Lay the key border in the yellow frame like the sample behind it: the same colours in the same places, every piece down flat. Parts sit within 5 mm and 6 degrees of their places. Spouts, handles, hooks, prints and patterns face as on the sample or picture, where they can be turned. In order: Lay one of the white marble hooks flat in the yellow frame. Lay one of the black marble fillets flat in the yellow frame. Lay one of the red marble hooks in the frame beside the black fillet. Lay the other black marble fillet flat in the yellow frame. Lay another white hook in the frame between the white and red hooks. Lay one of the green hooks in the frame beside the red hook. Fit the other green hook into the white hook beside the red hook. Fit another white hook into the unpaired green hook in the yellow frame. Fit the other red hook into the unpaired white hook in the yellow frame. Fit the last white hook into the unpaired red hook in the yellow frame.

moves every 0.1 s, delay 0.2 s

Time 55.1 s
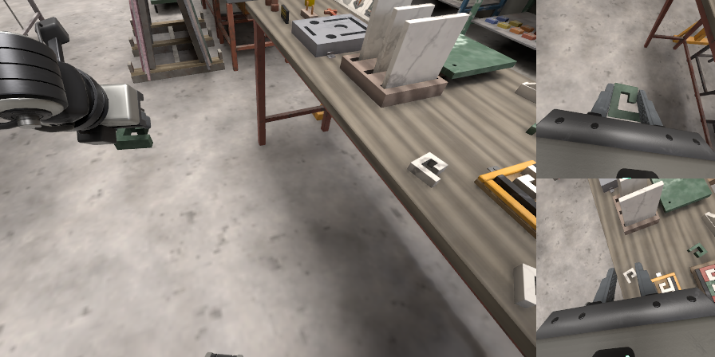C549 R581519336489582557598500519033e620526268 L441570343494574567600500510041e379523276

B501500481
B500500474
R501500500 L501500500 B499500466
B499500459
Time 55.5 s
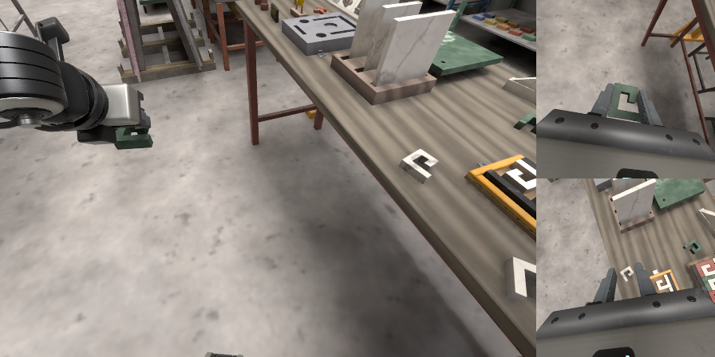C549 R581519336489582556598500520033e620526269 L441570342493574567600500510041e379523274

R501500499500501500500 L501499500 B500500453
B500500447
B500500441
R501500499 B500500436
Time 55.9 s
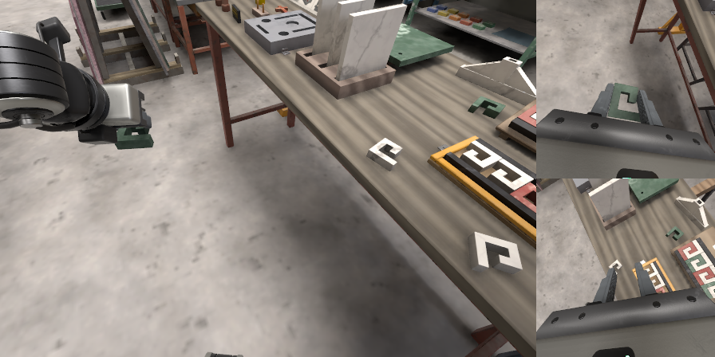C549 R581519336489582556598500519033e619526270 L441570343493574567600500510041e378523273

L501500500 B500500432
L501500500500501500500 B500500428
B500500424
B500500421
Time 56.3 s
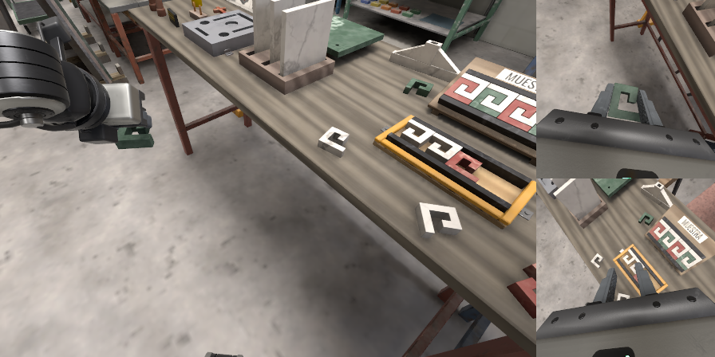C549 R581519336489582556598500519033e619526270 L441570343494574567600500510041e378523272

B500500418
B500500416
B500500415
B500500416
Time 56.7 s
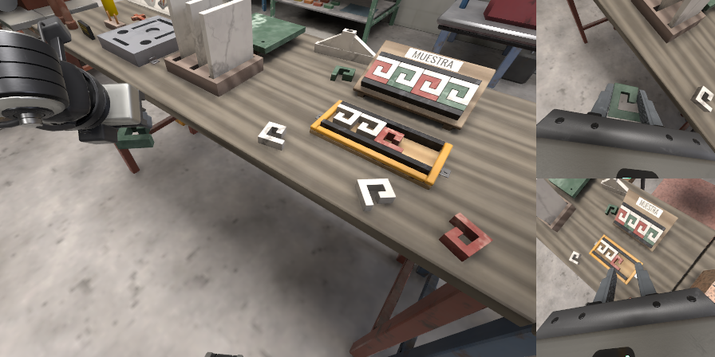C549 R581519336489582556598500519033e620526267 L441570343494574567600500509041e379523275

B500500416
B500500416
B500500418
B500500420
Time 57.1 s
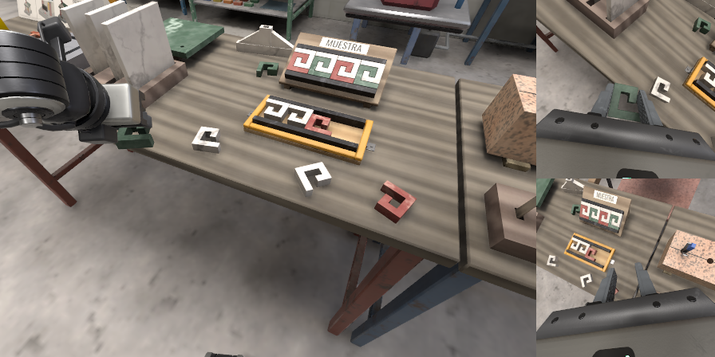C549 R581519336489582556598500519033e620526267 L441570343494574567600500509041e379523275

B500500423
B500500427
B500500431
B500500435
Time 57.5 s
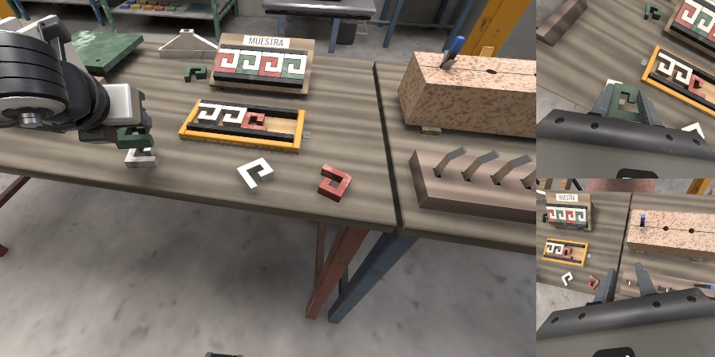C549 R581519336489582556598500519033e619526270 L441570343494574567600500509041e378523272

B500500440
B500500446
B500500452
B500500458
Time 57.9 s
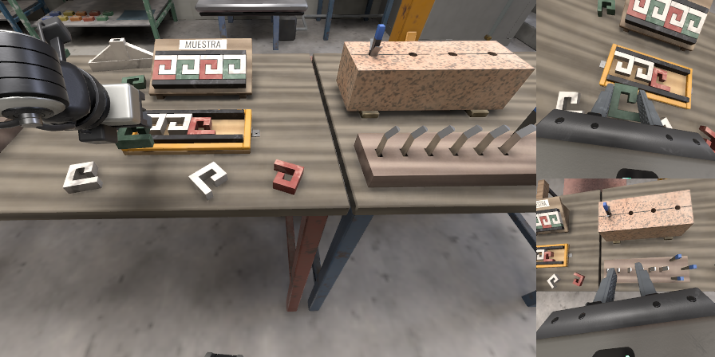C549 R581519336489582556598500519033e620526267 L441570343494574567600500509041e379523275

B500500465
L499500499 B500500472
R499500501 B500500479
B500500486
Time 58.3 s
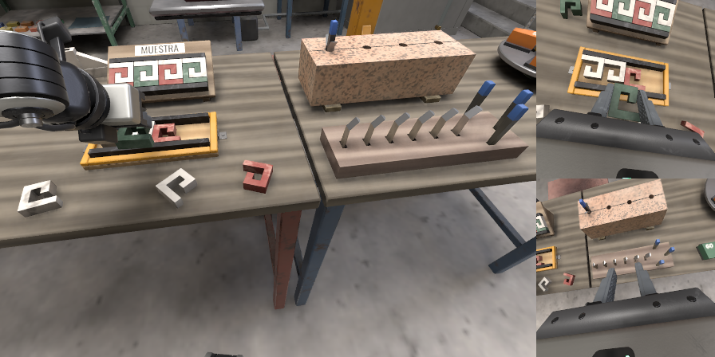C549 R581519336489582556598500519033e620526267 L441570342494574567600500509041e379523275

R499500501 L499500500500499500500
hold
hold
L500499500
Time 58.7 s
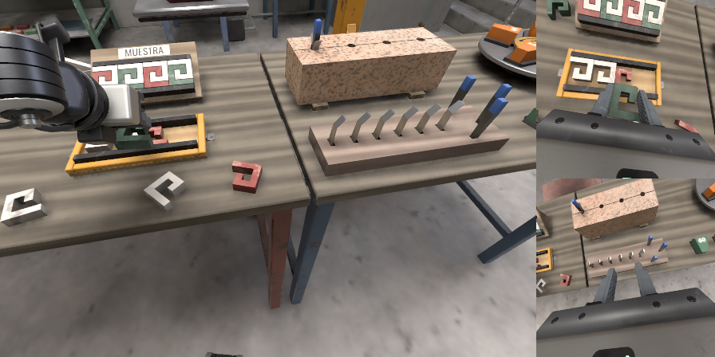C549 R581519336489582556598500519033e620526267 L441570342493574567600500510041e379523275

hold
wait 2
L505501507500499500500
L511503516500498500500
L517505527500496500500
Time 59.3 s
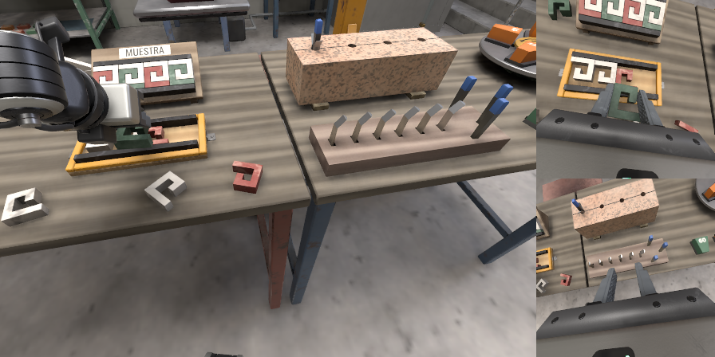C549 R581519336489582556598500519033e620526267 L441570342493574567600500510041e379523275

L522506533500495500500
L523509533500495500500
L519511528501496500500
L511515517e515503515
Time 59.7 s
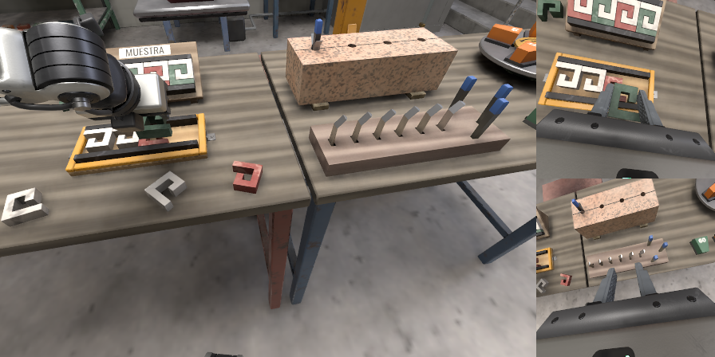C549 R581519336489582556598500519033e620526267 L447572353490575566599500515041e388522287

L504518506
L500515501
L500510500
L500504500
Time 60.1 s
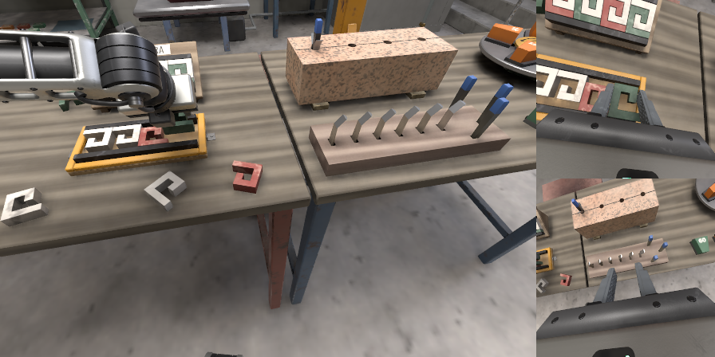C549 R581519336489582556598500519033e620526268 L453579361487574566598500519041e395524295

hold
hold
hold
hold
L500501500500499500500
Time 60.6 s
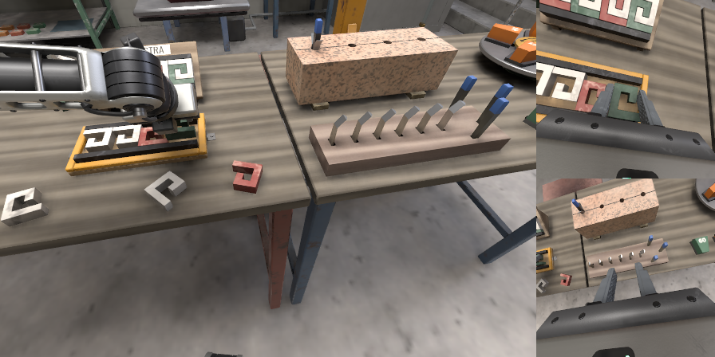C549 R581519336489582556598500519033e620526268 L453581361487574566598500519041e395525295

L500502500
L500504500
L499505500
L500507500
L500509500
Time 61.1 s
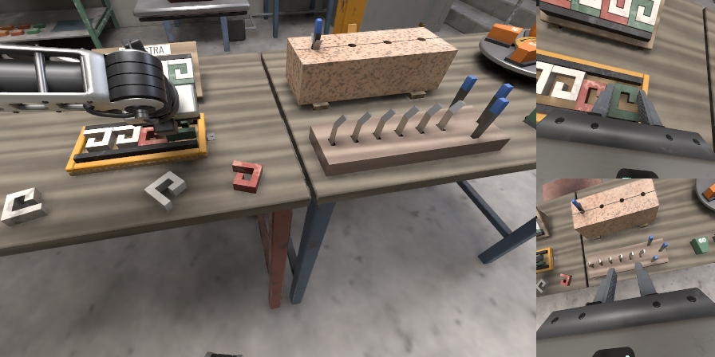C549 R581519336489582556598500519033e620526268 L453582361487574566598500519041e396525295

L500510499
L500509499
hold
L500501500
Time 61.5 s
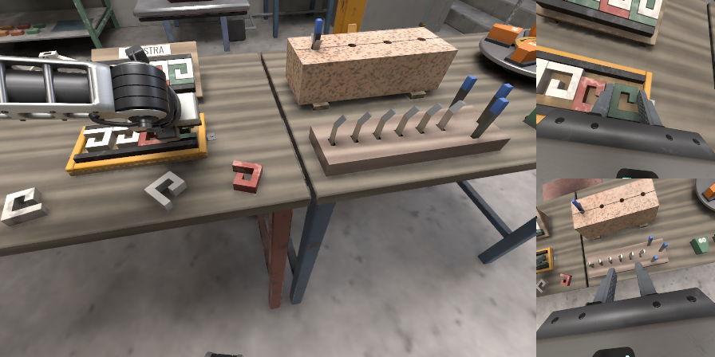C549 R581519336489582556598500519033e620526267 L452586361487574566598500519041e396527296

hold
hold
L500501500499500500510
L500501500499500500507
hold
